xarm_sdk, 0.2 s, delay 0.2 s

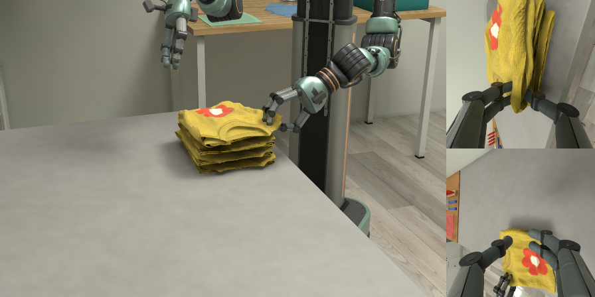R 744 -68 1012, 53 18 -83, -54 -68 -49, 25, tips 0 -22 146, 12 21 147, -12 21 146. L 689 157 872, 63 -56 -53, -39 35 -85, 8, tips 0 10 140, 12 -15 143, -12 -14 143. Base. Camera 1941 689 1379, -82 -43 -39, -46 89 -1
right.set_servo_cartesian([743.9, -67.6, 1012.5, -149.3, -15.4, -47.2])
right.set_gripper_position(170)
right.move_thumb(0.0, -21.6, 145.7)
right.move_index(11.5, 20.8, 146.6)
right.move_middle(-11.5, 20.6, 146.5)
left.set_servo_cartesian([688.6, 156.8, 871.7, -121.9, 0.2, -131.7])
left.set_gripper_position(52)
left.move_thumb(0.0, 10.4, 140.1)
left.move_index(11.5, -14.9, 143.2)
left.move_middle(-11.5, -13.9, 143.3)
base.move(0.0, 0.0, 0.0)

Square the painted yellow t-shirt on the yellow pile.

right.set_servo_cartesian([743.8, -67.3, 1012.6, -149.3, -15.4, -47.2])
right.set_gripper_position(172)
right.move_thumb(0.0, -21.9, 145.8)
right.move_index(11.5, 21.1, 147.0)
right.move_middle(-11.5, 20.5, 147.1)
left.set_servo_cartesian([689.6, 157.0, 875.5, -122.0, 0.2, -131.7])
left.set_gripper_position(0)
left.move_thumb(0.0, 8.2, 141.2)
left.move_index(11.5, -10.1, 143.5)
left.move_middle(-11.5, -10.1, 143.5)
base.move(-0.1, 0.0, 0.0)
